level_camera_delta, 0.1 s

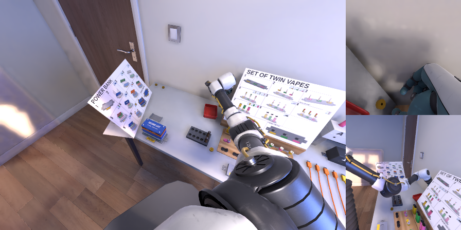R 351 568 655, 22 97 -8, 31 1 95, 16, tips 15 24 124, 16 67 124, 6 43 73, -10 41 66, -21 39 59. Base. Head -32 47. Camera 646, 1 75 66, 100 -2 0

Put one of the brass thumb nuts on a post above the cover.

R500534501501500499493t501508499i501493499m500500499r500500498l500500498 B500500500 E500500
